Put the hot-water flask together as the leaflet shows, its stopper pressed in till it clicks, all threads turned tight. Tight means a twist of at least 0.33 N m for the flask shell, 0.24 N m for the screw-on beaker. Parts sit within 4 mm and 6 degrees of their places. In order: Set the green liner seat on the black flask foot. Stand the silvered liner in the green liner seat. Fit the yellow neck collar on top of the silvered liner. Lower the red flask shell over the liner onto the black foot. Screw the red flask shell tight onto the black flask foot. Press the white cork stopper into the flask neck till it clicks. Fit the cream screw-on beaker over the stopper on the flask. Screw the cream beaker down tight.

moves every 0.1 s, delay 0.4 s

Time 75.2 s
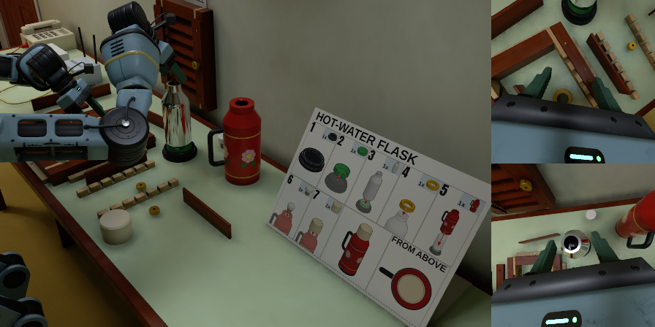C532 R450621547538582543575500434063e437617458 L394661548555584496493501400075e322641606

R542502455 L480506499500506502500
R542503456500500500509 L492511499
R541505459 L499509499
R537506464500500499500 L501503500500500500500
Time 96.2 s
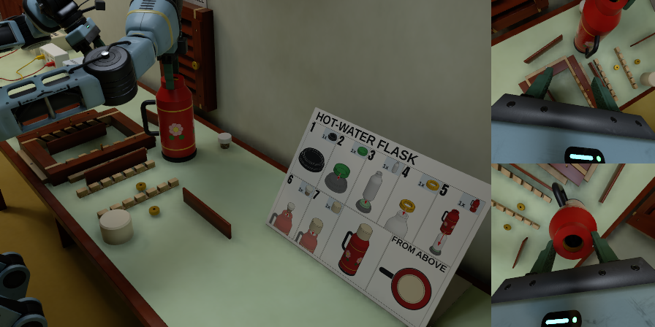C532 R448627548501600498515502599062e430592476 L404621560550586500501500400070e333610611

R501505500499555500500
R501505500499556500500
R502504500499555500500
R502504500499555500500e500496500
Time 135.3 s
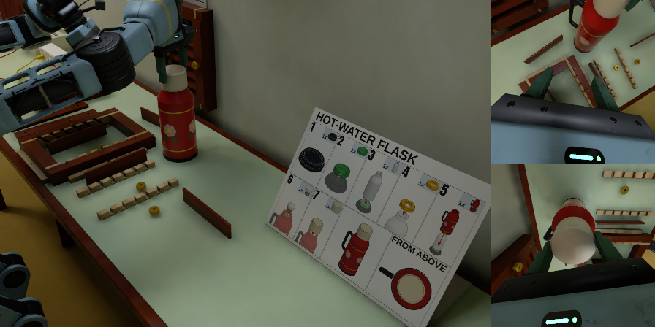C532 R449623548501600498445499417072e429584475 L404620560550586500501500400070e333610611

hold
hold
hold
R500488500
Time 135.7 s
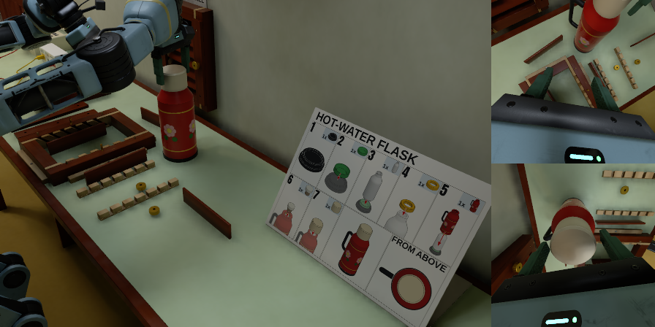C532 R449623548501600498445499417094e429584475 L404620560550586500501500400070e333610611

R500475500
R498468496502500499500
R496469491504500497500
R493475484507500495500
R490485479510500494500
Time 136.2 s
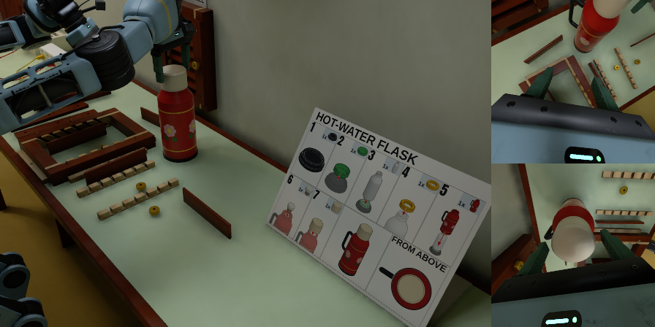C532 R449620548501600498445499417094e429583475 L404621560550587500501500400070e333610611

R487491476512500492508
R484493476514500491500
R482494476515500490512
R479496474515500490500
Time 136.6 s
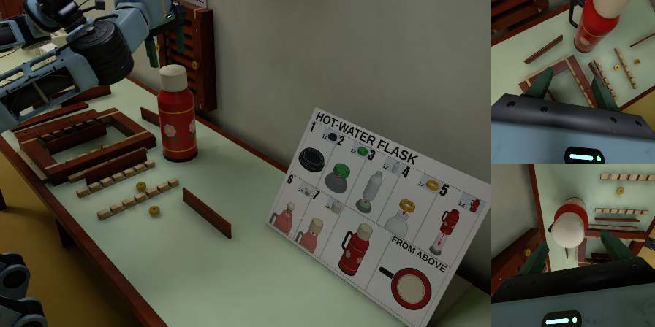C532 R446608543507600506445509417094e430577469 L404621560550586500501500400070e333610611

R475497472515500489500
R477498474512500492500
R483500480507500495500
R490501489503500498500
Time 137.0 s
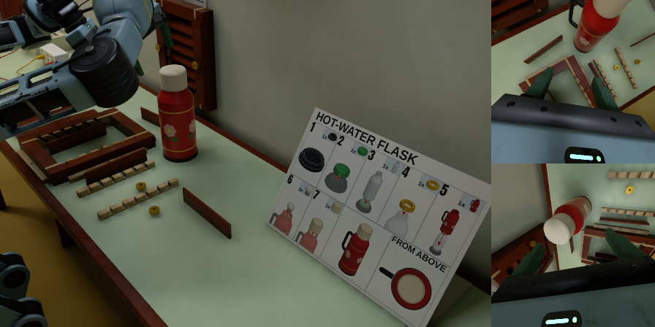C532 R440605533521594527449534421109e437578446 L404621560550586500501500400070e333610611

R496501496
hold
hold
hold
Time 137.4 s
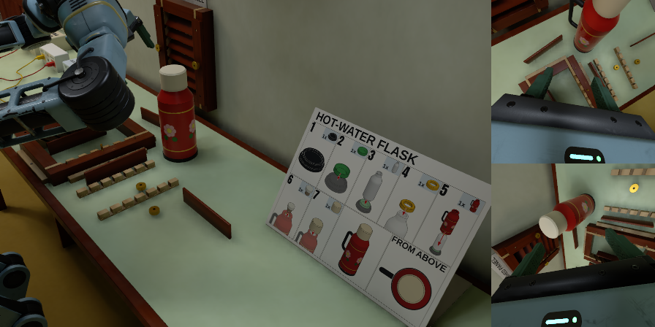C532 R432605523531585542453552429109e438580429 L404620560550586500501500400070e333610611

hold
hold
hold
hold
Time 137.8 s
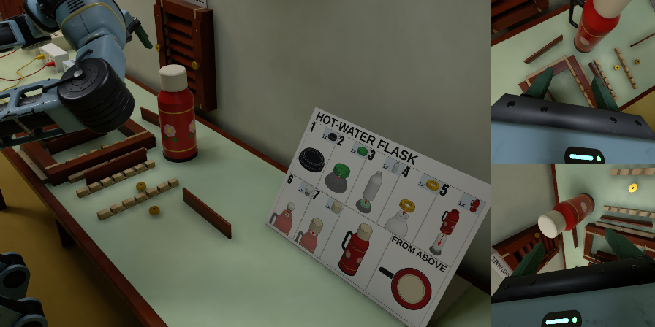C532 R431605522531585542453552429109e438581428 L404621560550587500501500400070e333610611

hold
hold
hold
hold
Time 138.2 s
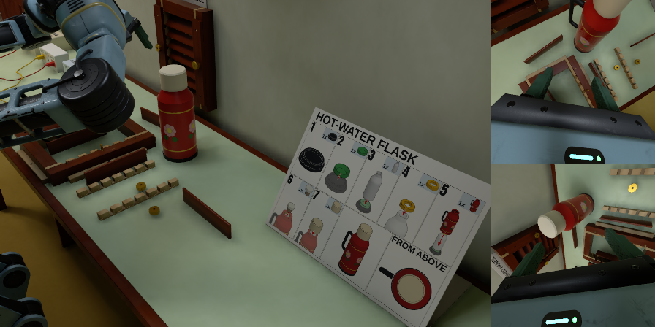C532 R431605522531585542453552429109e438581428 L404621560550587500501500400070e333610611

hold
hold
hold
hold
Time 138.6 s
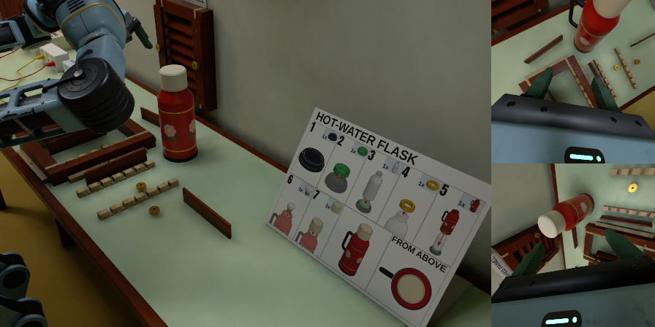C532 R431605522531585542453552429109e438581428 L404621560550587500501500400070e333610611

done
